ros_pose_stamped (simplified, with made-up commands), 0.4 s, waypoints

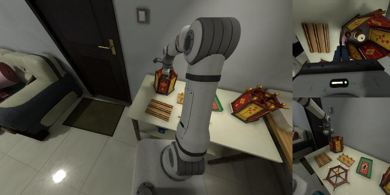R 584 41 192, 0 0 -100, 97 -24 0, 4. Base. Camera -1 154 706, 62 3 -79, 5 -100 0
pose: {position: {x: 0.5844, y: 0.0411, z: 0.1919}, orientation: {x: 0.788, y: 0.615, z: 0.002, w: 0.001}}
gripper: {position: 0.0038}
base: {forward: 0.0000, left: 0.0000, turn_left: 0.000}

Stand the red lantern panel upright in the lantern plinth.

pose: {position: {x: 0.5954, y: 0.0368, z: 0.1916}, orientation: {x: 0.789, y: 0.614, z: 0.002, w: -0.001}}
gripper: {position: 0.0002}
base: {forward: -0.0008, left: 0.0000, turn_left: 0.000}
